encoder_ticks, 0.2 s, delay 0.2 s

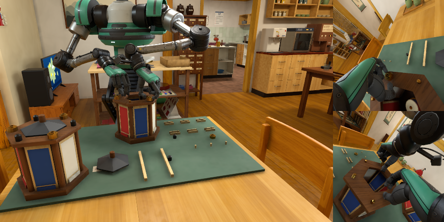R joints 30 22 -64 113 23 -54 18, 363 127 213, 14 22 -97, 55 79 26, 15, tips 15 32 124, 24 62 125, 6 62 125, -10 40 66, -21 39 60. L joints 54 54 -79 119 34 -109 130, 390 252 198, 1 1 -100, -36 -93 -2, 19, tips 17 -23 106, 17 -72 108, 6 -43 74, -10 -40 66, -22 -39 60. Torso joints 371. Base. Camera 1255 513 468, -92 -20 -34, -21 98 0
2391,2294,1325,3332,2304,1432,2249,15,15,32,124,24,62,125,6,62,125,-10,40,66,-21,39,60,2667,2662,1146,3404,2431,805,3531,19,17,-23,106,17,-72,108,6,-43,74,-10,-40,66,-22,-39,60,371,0,0,2048

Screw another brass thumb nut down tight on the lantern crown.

2386,2294,1322,3320,2299,1445,2246,26,13,21,126,24,62,126,6,62,125,-10,41,66,-21,39,60,2671,2680,1136,3423,2417,836,3482,14,18,-28,106,17,-71,108,6,-43,74,-10,-40,66,-21,-39,59,370,0,0,2048
